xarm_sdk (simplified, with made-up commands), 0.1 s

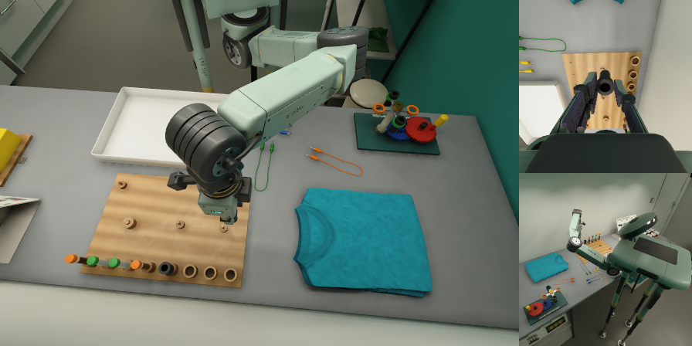R 716 -191 245, 1 0 -100, 90 -43 1, 28. Base. Camera 875 -183 720, -42 14 -90, 33 95 0
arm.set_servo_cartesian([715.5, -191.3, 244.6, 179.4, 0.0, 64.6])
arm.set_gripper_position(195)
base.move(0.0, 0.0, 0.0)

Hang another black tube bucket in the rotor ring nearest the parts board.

arm.set_servo_cartesian([691.4, -128.1, 248.8, 180.1, 0.0, 64.6])
arm.set_gripper_position(0)
base.move(0.1, 0.0, 0.0)
